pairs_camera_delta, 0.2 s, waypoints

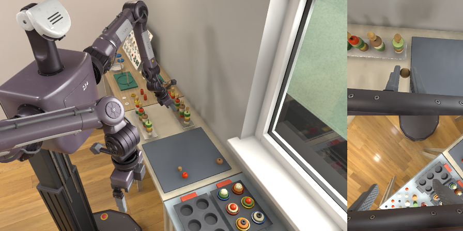R -123 215 809, 0 76 65, 27 -62 73, 110. L 2 -42 1564, 47 54 70, 37 60 -71, 19. Base. Camera 1166, 0 -76 -65

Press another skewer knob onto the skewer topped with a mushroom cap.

R: position x=+1 y=+0 z=+0 | L: position x=-48 y=-3 z=+10 rotation rx=+0.1 ry=+0.0 rz=+0.1 grip=-19 | base forward=+0 left=+0 turn_left=+0.0
